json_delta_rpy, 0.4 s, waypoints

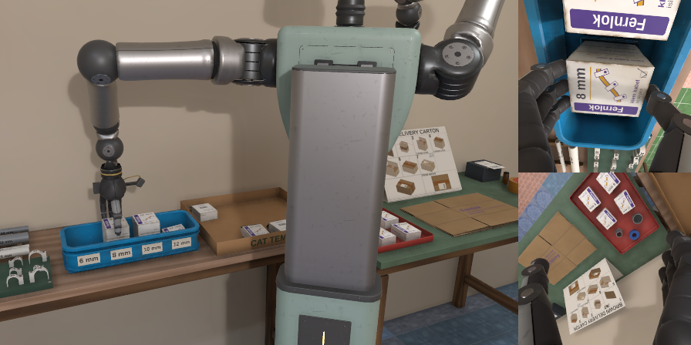R 535 -160 1293, 0 0 -100, 0 100 0, 126, tips 0 -75 145, 23 74 147, 0 74 147, -23 74 147. L 112 657 904, 2 2 -100, -79 -61 -3, 83, tips 0 54 145, 23 -47 147, 0 -47 147, -23 -46 147. Base. Camera -1098 -35 1488, 93 19 -30, 21 -98 2

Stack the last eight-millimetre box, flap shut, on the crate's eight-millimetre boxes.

{"right": {"position": {"x": 0.3, "y": -0.6, "z": 0.0}, "middle": {"middle_x": 0.0, "middle_y": -0.1, "middle_z": 0.0}, "ring": {"ring_x": 0.0, "ring_y": -0.1, "ring_z": 0.0}}, "left": {"position": {"x": -0.3, "y": -0.3, "z": 0.9}, "grip": 0.70, "thumb": {"thumb_x": 0.0, "thumb_y": 3.0, "thumb_z": 0.0}, "index": {"index_x": 0.0, "index_y": -4.2, "index_z": 0.0}, "middle": {"middle_x": 0.0, "middle_y": -4.2, "middle_z": 0.0}, "ring": {"ring_x": 0.0, "ring_y": -3.0, "ring_z": 0.0}}, "base": {"forward": -0.1, "left": 0.1, "turn_left": 0.0}}
